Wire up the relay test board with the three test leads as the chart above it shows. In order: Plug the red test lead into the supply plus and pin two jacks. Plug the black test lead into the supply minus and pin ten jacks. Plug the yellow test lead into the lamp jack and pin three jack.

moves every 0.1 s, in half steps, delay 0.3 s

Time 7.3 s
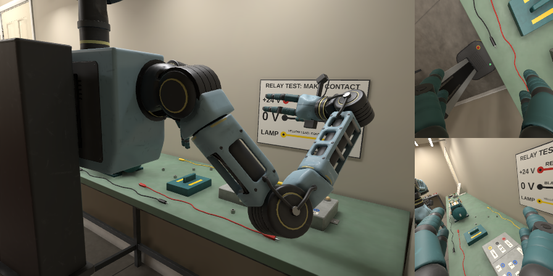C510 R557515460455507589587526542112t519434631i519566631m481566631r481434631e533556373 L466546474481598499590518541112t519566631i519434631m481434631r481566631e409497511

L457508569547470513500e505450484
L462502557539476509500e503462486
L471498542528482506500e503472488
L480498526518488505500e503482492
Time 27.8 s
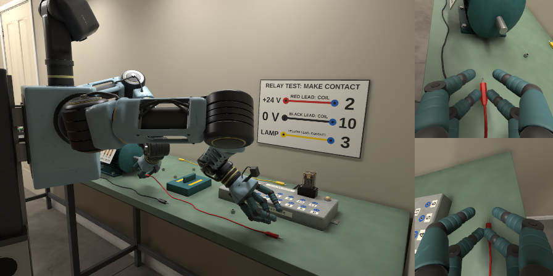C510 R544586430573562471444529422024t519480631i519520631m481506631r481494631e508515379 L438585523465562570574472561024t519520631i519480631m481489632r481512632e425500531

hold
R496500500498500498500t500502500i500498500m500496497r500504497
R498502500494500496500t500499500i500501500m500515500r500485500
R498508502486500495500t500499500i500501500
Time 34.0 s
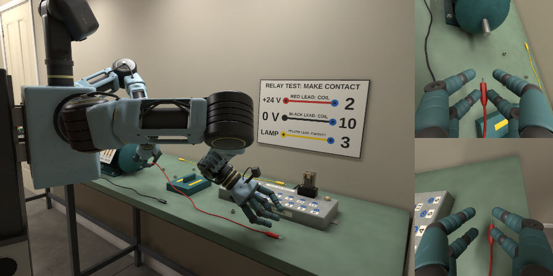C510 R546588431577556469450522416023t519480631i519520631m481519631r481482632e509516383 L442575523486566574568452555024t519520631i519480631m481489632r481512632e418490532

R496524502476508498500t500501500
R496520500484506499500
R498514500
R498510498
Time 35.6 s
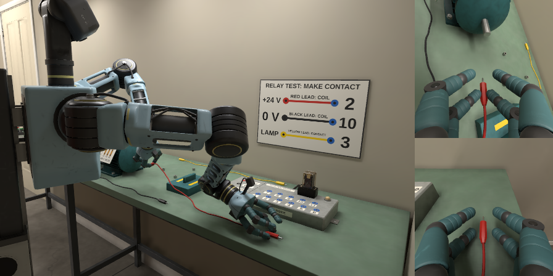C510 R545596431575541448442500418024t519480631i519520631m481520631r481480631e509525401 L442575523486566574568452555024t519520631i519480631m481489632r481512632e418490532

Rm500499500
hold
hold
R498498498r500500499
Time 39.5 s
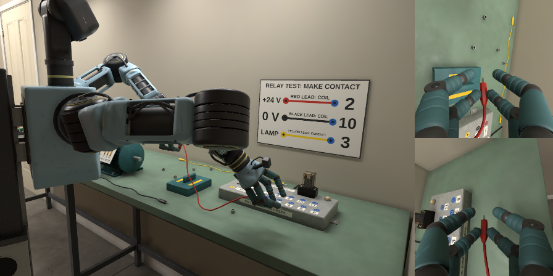C510 R548577437569573497447548430024t519480631i519520631m481512632r481489632e504514366 L469559522519575563539435566024t519520631i519480631m481489632r481512632e410484536

R508452550538512523500 L572504497474496474500
R508452550534512528500 L574504499472494476500e512524505
R508454550532514530500 L576506499470494478500e514526503
R507466548532514530500 L578508496471494480500
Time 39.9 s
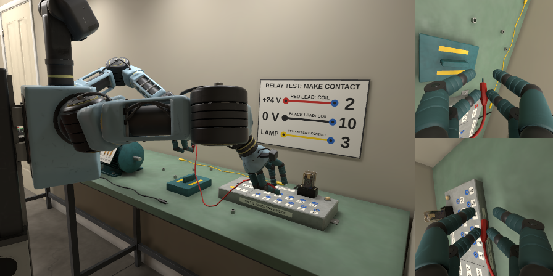C510 R550569445560579512437556446024t519480631i519520631m481512632r481489632e503512364 L483560521531579553526439575024t519520631i519480631m481489632r481512632e411488538

R507480546530514530500 L578510496471492484500
R507496544530512532500 L578514496471492486500
R505508542528512534500 L578516496471492488500
R505518540527514534500 L578520494471492490500
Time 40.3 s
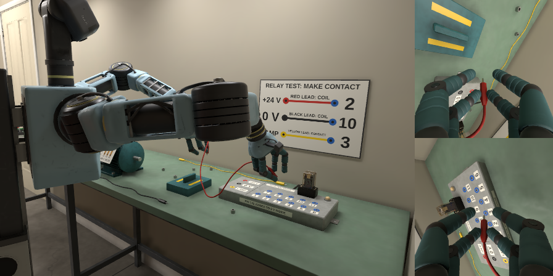C510 R551562454546585524423552463024t519480631i519520631m481512632r481489632e504510367 L497561521538583541516451586024t519520631i519480631m481489632r481512632e413492538

R505522538523514536500 L580520494471492492500
R505522540519514539500 L580520494472492494500
R505522540515514539500 L580520494472492496500
R503524540509514537500 L578522494474490498500
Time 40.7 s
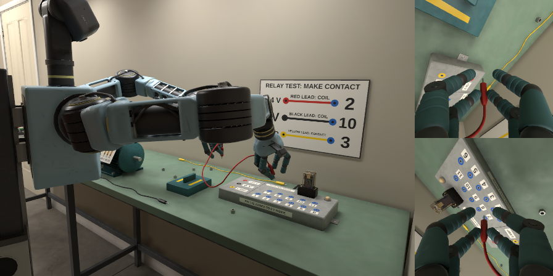C510 R553564462531589535411539478024t519480631i519520631m481512632r481489632e506512371 L511564520541587528508466594024t519520631i519480631m481489632r481512632e419499536

R503528536505514536500 L572526495476490500500
R500534530502512530500 L556536494480492499500
R497542520502510524500 L538546495484492499500
R497548510501508518500 L518550497488494497500
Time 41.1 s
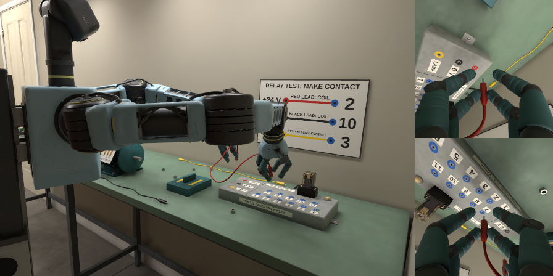C510 R553569469512591540402518489024t519480631i519520631m481512632r481489632e508515379 L526568519541590516502481598024t519520631i519480631m481489632r481512632e428508530

R496548504501506512500e502518524 L506550498492496497500
R496538500500504506500 L498540498494498498500
R496524500500504502500 L496528498
R496512498
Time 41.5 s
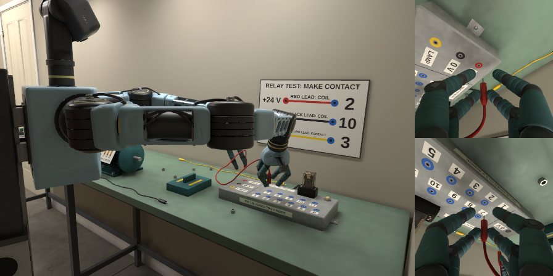C510 R554577472501591541400503495024t519480631i519520631m481512632r481489632e509518386 L533576518541591509497491600024t519520631i519480631m481489632r481512632e434516522

hold
L496500500
hold
hold
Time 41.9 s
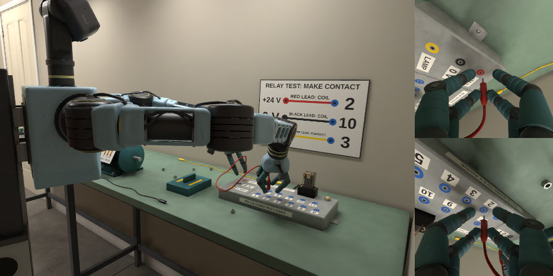C510 R553581472500591541400501497024t519480631i519520631m481512632r481489632e509520388 L533580518541591508497493600024t519520631i519480631m481489632r481512632e434519522

hold
hold
R496498500 L494498500
R496498502
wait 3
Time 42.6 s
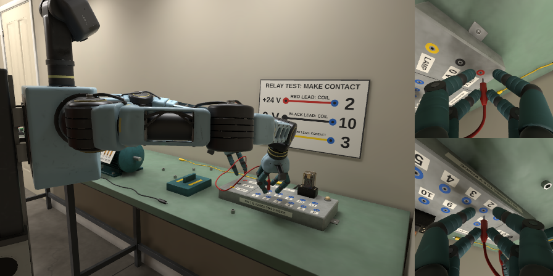C510 R553581472500591541400501497024t519480631i519520631m481512632r481489632e509520387 L533581518541591508497493600024t519520631i519480631m481489632r481512632e434519522

R496498498
R496500496 L496500498
R498502494 L496504496498500500500
R500504494 L498508494498500502500
R500504494 L498508494
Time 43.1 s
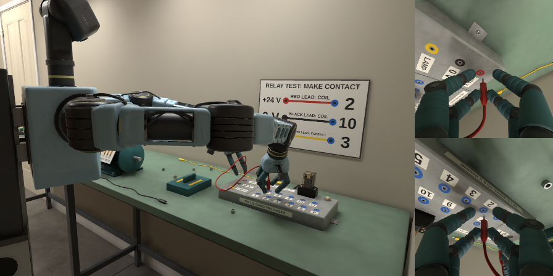C510 R553581472500591541400501497024t519480631i519520631m481512632r481489632e509520387 L533581518541591508497493600024t519520631i519480631m481489632r481512632e434519522

R498504496 L498508496498500502500
R498504498 L496508498
R496504500 L496508500
R496506500 L496508500
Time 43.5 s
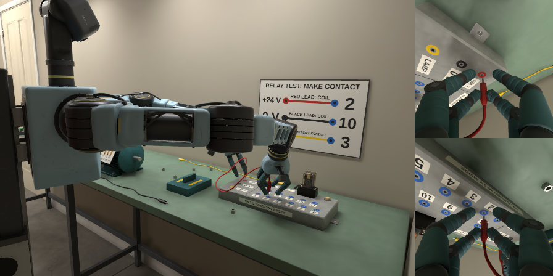C510 R554582471500591541400501497024t519480631i519520631m481512632r481489632e509520387 L533582517540592507497494600024t519520631i519480631m481489632r481512632e435520521

R496506500 L496506500
R498506500 L496506498
R498504500 L496504500
R496504500 L496504500
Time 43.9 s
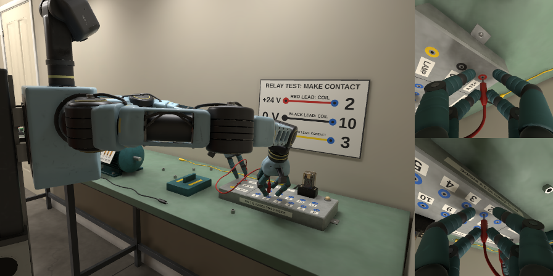C510 R554583471500591541400501497024t519480631i519520631m481512632r481489632e509521387 L533584517539592506497495600024t519520631i519480631m481489632r481512632e435521520

L494502500
hold
hold
hold
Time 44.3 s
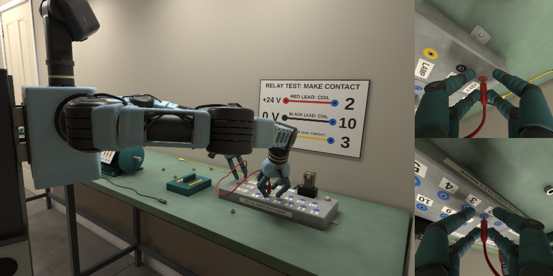C510 R554584471500591541400501497024t519480631i519520631m481512632r481489632e509521387 L533585517539592506497495600024t519520631i519480631m481489632r481512632e436522520

R498504500 L496504500
R498508500 L496508500
R496512500 L496512500
R496514500498500502500 L496514500
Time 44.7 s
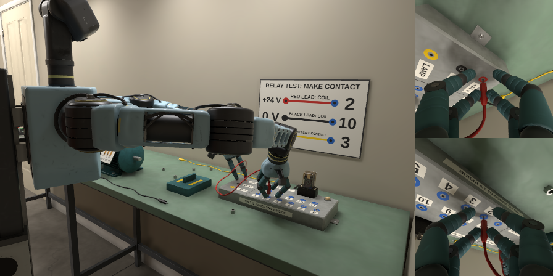C510 R554585471500591541400502497024t519480631i519520631m481512632r481489632e509521387 L533585517540592506497495600024t519520631i519480631m481489632r481512632e435522520

hold
hold
hold
R498504500m500503498r500497498 L498502502m500496499r500502498
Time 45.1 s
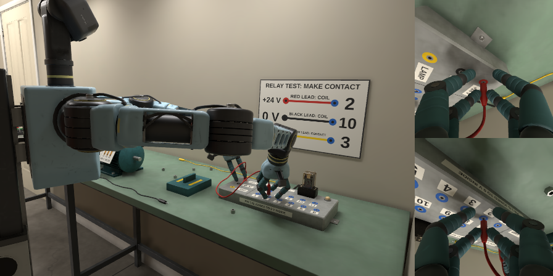C510 R553586471500591541400501497024t519480631i519520631m481512632r481489632e509522387 L533587517540592506497494600024t519520631i519480631m481489632r481511632e436523520

R498500500m500511499r500489499 L498500502m500489499r500511498
Rm500512499r500487498 Lm500488499r500512498
Rm500509500r500491499
Rm500502500r500498500 Lm500498500r500502500
R496494500m500499500 L496496500i500499500r500499501
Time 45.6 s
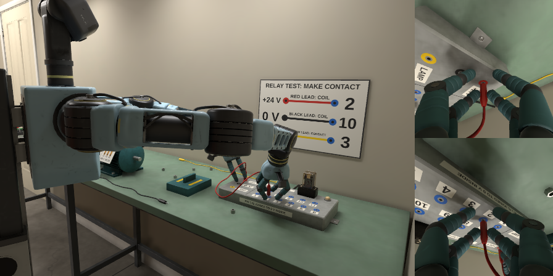C510 R553586471499591541400500497024t519480631i519520631m481514631r481486631e509522388 L533587517540592506497495600024t519520631i519480631m481485631r481514631e436523520

R496490502m500498500r500502501 L498490500m500502500r500498501
R496484504 L500484500m500502500
R496482506r500501500 L502482500
R496482504 L500482500
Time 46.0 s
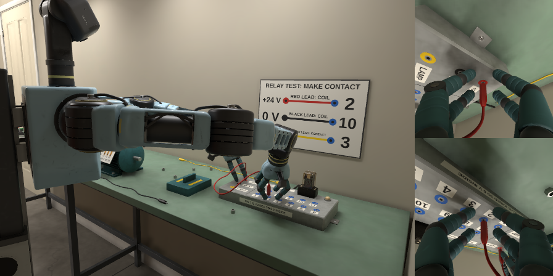C510 R554586471499591540400500497024t519480631i519520631m481522631r481478631e509522388 L533587517539592506497495600024t519520631i519480631m481478631r481522630e436523520

hold
R496492502 L498492500
hold
hold
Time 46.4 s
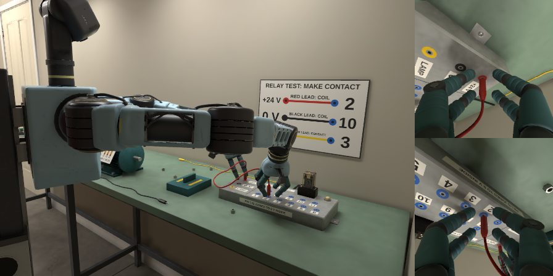C510 R554584472499591540400501497024t519480631i519520631m481521631r481480631e509521388 L534585517539592506497495600024t519520631i519480631m481480631r481521631e436522519

hold
hold
hold
hold
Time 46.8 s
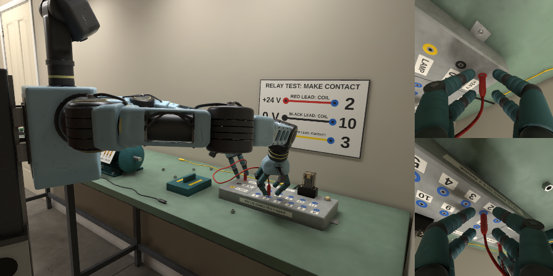C510 R554583472499591540400500497024t519480631i519520631m481520631r481480631e509521388 L534584517539592506497495600024t519520631i519480631m481480631r481521631e436522518

hold
hold
hold
hold
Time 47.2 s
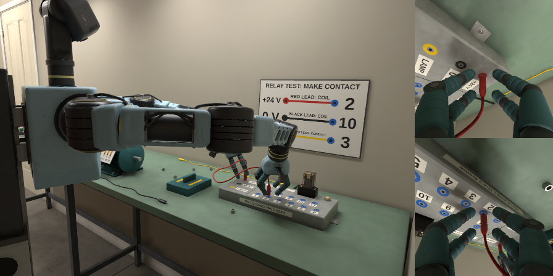C510 R553583472499591540400500497024t519480631i519520631m481520631r481480631e509521388 L534584517539592506497495600024t519520631i519480631m481480631r481521631e436522518

L492498499
L492498497
L492496497
hold
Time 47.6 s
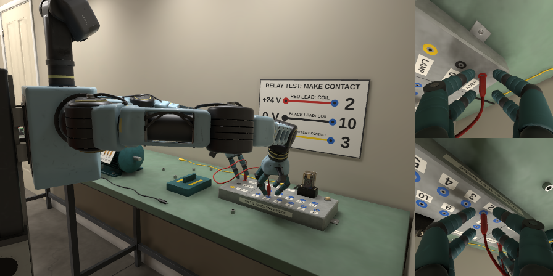C510 R553583472499591540400500497024t519480631i519520631m481520631r481480631e509521388 L534584517539592506497495600024t519520631i519480631m481480631r481521631e436522518

hold
hold
hold
Lm500510500r500490500
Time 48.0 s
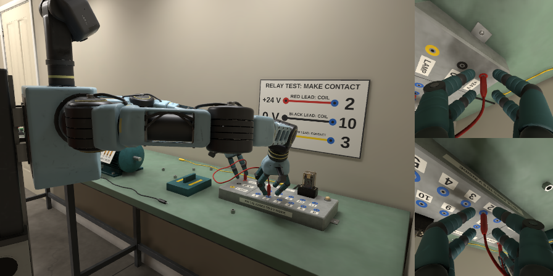C510 R553583472499591540400500497024t519480631i519520631m481520631r481480631e509521388 L534584517539592506497494600024t519520631i519480631m481480631r481521631e436522519

Lm500522491r500478491
Lm500522491r500478491
Lm500519490r500480490
Lm500520488r500480488
Lm500520488
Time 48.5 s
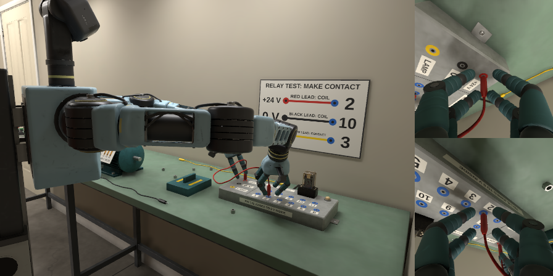C510 R553583472499591540400500497024t519480631i519520631m481520631r481480631e509521388 L534584517539592506497495600024t519520631i519480631m481491629r481510629e436522519

hold
hold
hold
hold
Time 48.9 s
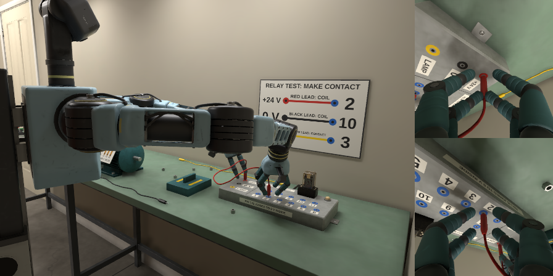C510 R553583472499591540400500497024t519480631i519520631m481520631r481480631e509521388 L534583517539592506497495600024t519520631i519480631m481492628r481509628e436522519

Rm500486499r500515498
Rm500478491r500522491
Rm500478491r500522491
Rm500479489r500520489
Rm500480488r500520488
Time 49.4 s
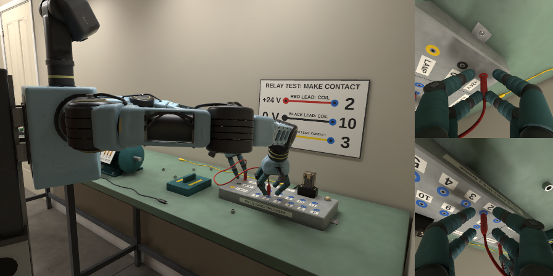C510 R553583472499591540400500497024t519480631i519520631m481518631r481482631e509521388 L534583517539592506497495600024t519520631i519480631m481492628r481509628e436522519

hold
hold
hold
L496500500
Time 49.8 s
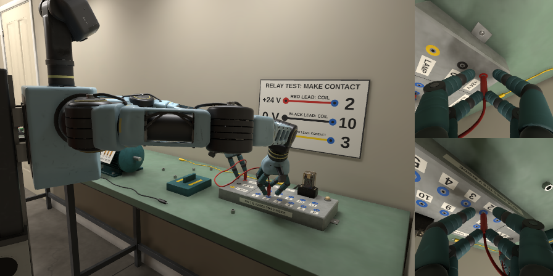C510 R553583472499591540400501497024t519480631i519520631m481509628r481492628e509521388 L534583517539592506497495600024t519520631i519480631m481492628r481509628e436522519

hold
hold
R498500500
R498506500 L496506500
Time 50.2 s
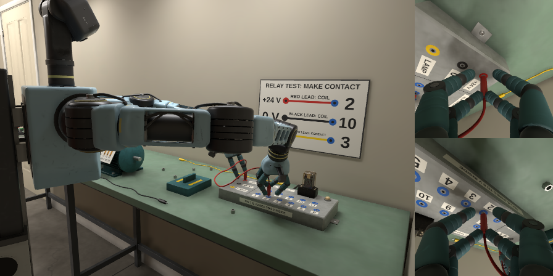C510 R553583472499591540400501497024t519480631i519520631m481509628r481492628e509521388 L534583517539592506497495600024t519520631i519480631m481492628r481509628e436522519

R498512500 L496512500
R498518498 L496518500
R498522498 L496520500
R498526500 L496522500
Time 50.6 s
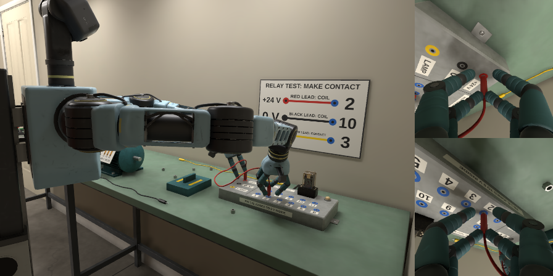C510 R554583472499591541400501497024t519480631i519520631m481509628r481492628e509521388 L534584517540592506497495600024t519520631i519480631m481492627r481509628e436522519

R498528500 L496524500
R498524500 L496524500
hold
R498516498496498500500 L498516502
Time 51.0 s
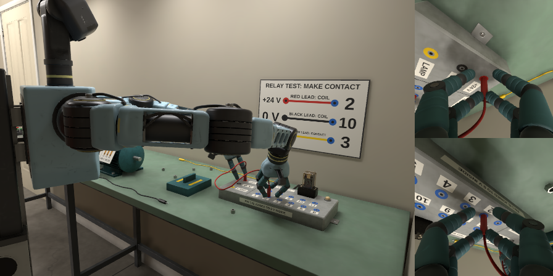C510 R554585472500591541400501497024t519480631i519520631m481509627r481491627e510522389 L534585517541591506497495600024t519520631i519480631m481493627r481510628e436523519

R498508498 L498508502
R498502498 L496502502
R498496500 L496496500
L496496500
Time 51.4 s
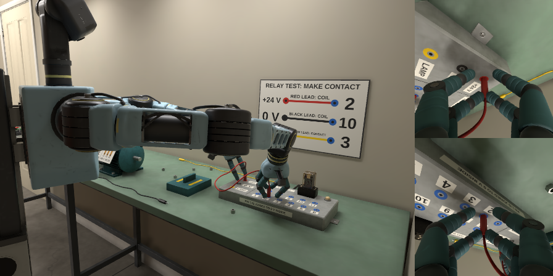C510 R553585472500591542400501497024t519480631i519520631m481508627r481491627e509522389 L534585516541591506497494600024t519520631i519480631m481493626r481511627e436523518

hold
R496498498
hold
hold
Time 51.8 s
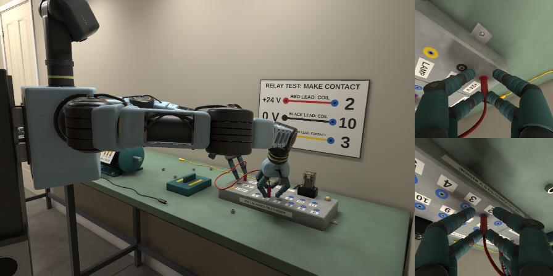C510 R554585472499591541400501496024t519480631i519520631m481509627r481491627e509522388 L534585517540592506497495600024t519520631i519480631m481493627r481511628e436523519

Rm500514504r500487504 Lm500484505r500512504
Rm500516505r500485505 Lm500482505r500514504
Rm500518505r500483505 Lm500480505r500515504
R498498500m500508502r500492502 Lm500492502r500507502
R498494496m500499500r500500499 L492494501m500501500r500500501
